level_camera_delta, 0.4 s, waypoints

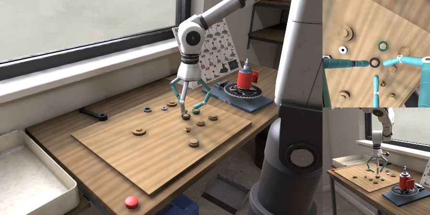R 99 500 911, 0 100 0, 65 0 -76, 43, tips 0 -28 167, 24 14 167, -24 14 168. Base. Camera 532, 0 46 89, 100 0 0

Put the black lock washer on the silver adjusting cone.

R496534503500500500501t500500500i500500499m500500500 B500500500
